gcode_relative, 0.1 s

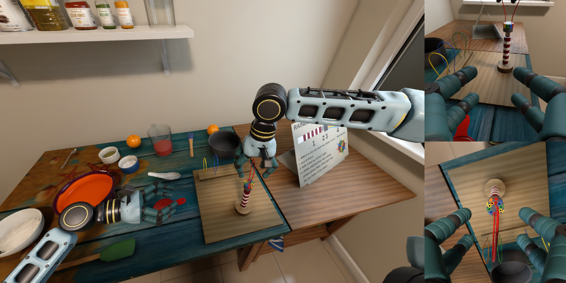R 414 -209 1013, 0 0 -100, 25 97 0, 53, tips 19 -35 131, 19 35 131, -19 35 131, -19 -35 131. L 414 48 937, 15 -96 -26, -99 -15 0, 40, tips 18 28 131, 19 -28 131, -19 -28 131, -19 28 131. Base. Camera 136 -19 1389, 74 -17 -65, -22 -97 0

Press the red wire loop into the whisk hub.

T1 G91 G1 X0.0 Y0.3 Z-4.8 A0.3 B0.2 C11.3 S53.3
T2 G91 G1 X0.0 Y0.0 Z0.0 A0.0 B0.0 C0.0 S40.1
